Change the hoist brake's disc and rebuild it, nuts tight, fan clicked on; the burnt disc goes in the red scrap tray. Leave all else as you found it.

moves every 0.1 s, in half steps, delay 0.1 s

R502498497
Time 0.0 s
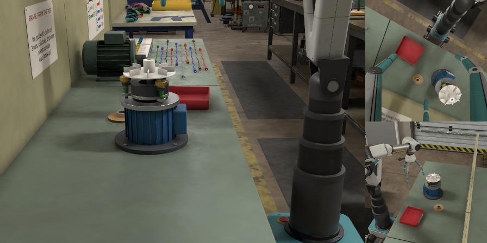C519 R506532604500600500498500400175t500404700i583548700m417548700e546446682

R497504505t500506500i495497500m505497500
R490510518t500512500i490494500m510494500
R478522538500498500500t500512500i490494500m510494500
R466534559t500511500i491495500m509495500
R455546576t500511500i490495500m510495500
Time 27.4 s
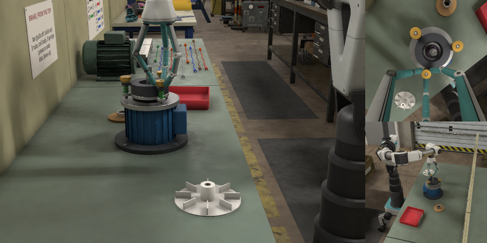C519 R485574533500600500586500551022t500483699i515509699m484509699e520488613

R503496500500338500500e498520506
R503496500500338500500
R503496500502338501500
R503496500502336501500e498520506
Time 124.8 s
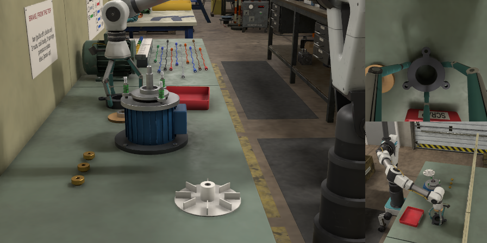C519 R445615631500600501548499588096t500446698i547528700m453529700e531514630

Rt500499500i501500500m499501500
R504494498t500498500i501501500m498501500
R504478498t500491500i507503500m493503500
R504454498500502500500t500491501i508504500m493503500
R507418490500506500500t500494501i505502500m495501500
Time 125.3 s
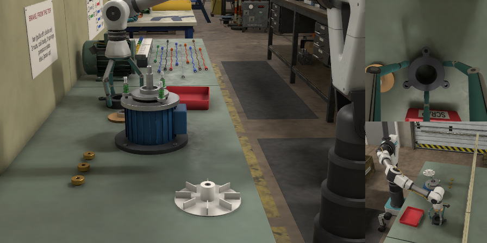C519 R445613631500600501548500588112t500437699i554532700m447532700e532513631

R512392476500510500500
R519378455500518500500
R529376435500526500500t500501500
R537384416498532499500
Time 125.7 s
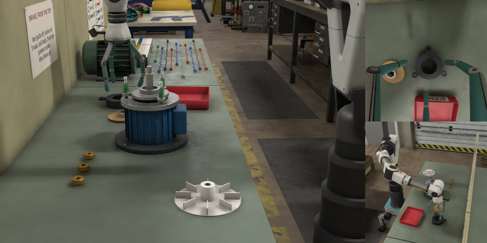C519 R447596625499600500555500583115t500436699i555532700m445532700e536505633

R541394402498536499500e526448508
R547406391498536499500e518450503
R550414383501536498500
R551422377501536498500
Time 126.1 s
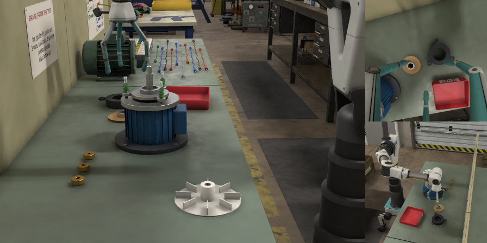C519 R454580609499600500571501571115t500436699i555532700m445532700e540497634

R553428376501538498500
R554434374498538499500
R555438372498536499500
R554444370498536499500e489464480
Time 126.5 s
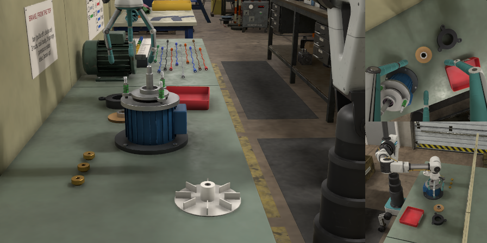C519 R462569589499600501584500555115t500436699i555532700m445532700e540491633

R556450368498536499500e482460473
R556454368498536499500
R557458366498538499500
R557462366500538500500
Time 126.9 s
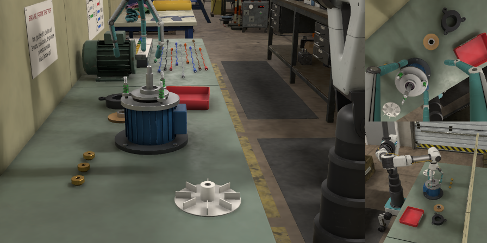C519 R470562569499600500593500537115t500436699i555532700m445532700e537484628

R556468364500536500500
R557476362500536500500e463458445
R556486364498536499500e462460442
R551500377498536499500e464464440
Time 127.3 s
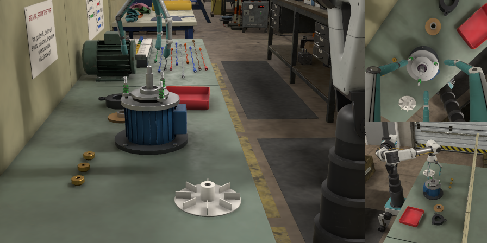C519 R479558547499600501598501518115t500436699i555532700m445532700e530477619

R543514396498532499500
R532528430498524499500
R520536458
R510530482
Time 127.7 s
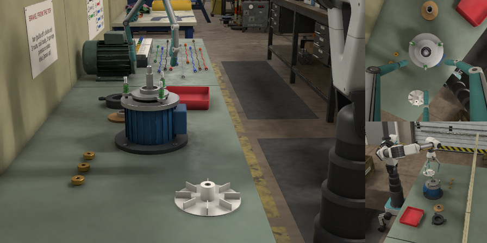C519 R485561533500600500600500503115t500436699i555532700m445532700e525474611

R505518493
hold
hold
hold
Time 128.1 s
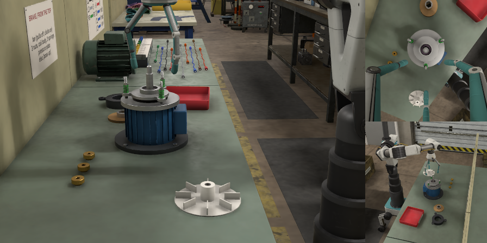C519 R485564533500600500600500502115t500436699i555532700m445532700e524475611

R501508498t500503500i498499500m501499500
R501520498t500509500i494496500m506496500
R501530498t500512500i490494500m509495500
R500534497t500512500i490494500m510495500
R502536497t500512500i490494500m510495500
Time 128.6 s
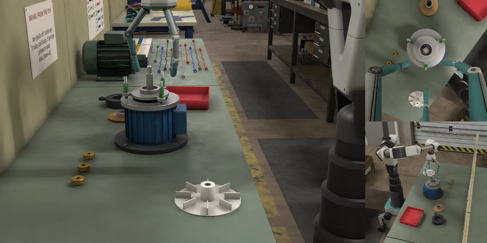C519 R485567533500600500600500502096t500447699i547527700m452528700e523477611

R502536497t500512500i490494500m510494500
R502536497t500512500i490494500m510494500
R501536498t500512500i489494500m510494500
R501536498t500512500i489494500m511494500
